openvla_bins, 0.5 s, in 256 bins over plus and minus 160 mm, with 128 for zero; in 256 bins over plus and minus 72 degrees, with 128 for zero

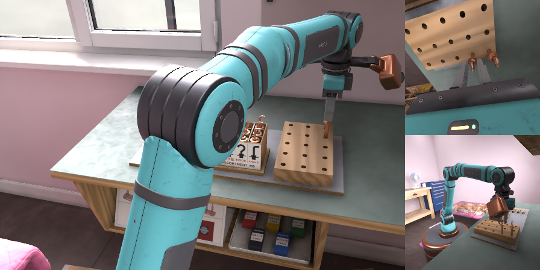R 338 -57 974, 6 85 52, 30 -52 80, 22. Base. Camera 613, -6 -85 -53

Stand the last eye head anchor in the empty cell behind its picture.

128 128 128 128 127 128 1 128 128 128
